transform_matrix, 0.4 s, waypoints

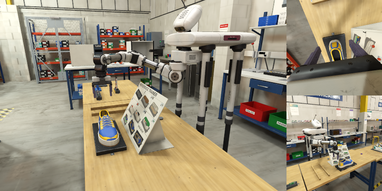R 788 25 198, 0 1 -100, -100 -2 0, 92. Base. Camera 901 1154 513, -31 -91 -28, -94 33 -1
matrix: 0.024 -1.000 -0.003 0.788 -1.000 -0.024 0.007 0.025 -0.007 0.002 -1.000 0.198; gripper: 0.092
base: 0.000 0.000 0.000

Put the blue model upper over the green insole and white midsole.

done
